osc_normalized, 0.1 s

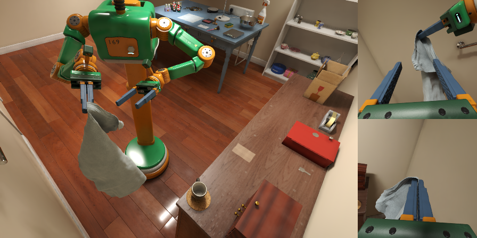R 549 -14 1216, 95 29 -9, 30 -92 26, 2. L 463 73 1157, 88 -46 11, -43 -87 -26, 70. Camera 908 200 1554, -69 6 -72, 4 100 5

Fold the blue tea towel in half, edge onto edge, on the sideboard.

[-0.001, -0.002, 0.001, 0.000, 0.000, 0.000, 1.00, -0.011, -0.021, -0.005, 0.027, -0.026, -0.010, -0.75]
